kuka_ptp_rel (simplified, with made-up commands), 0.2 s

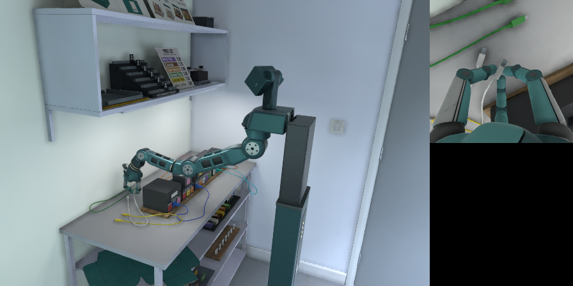R joints -6 58 45 8 -66 144, 721 49 892, 8 -24 -97, -80 -59 8, 12, tips 0 -18 153, 10 6 150, -11 6 150. Torso joints 615. Base. Camera -293 1303 1671, 38 -87 -30, -91 -41 4

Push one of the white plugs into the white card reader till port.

PTP_REL {A1 -0.05, A2 0.15, A3 1.61, A4 -0.13, A5 -1.75, A6 0.31}
GRIP(0.0)
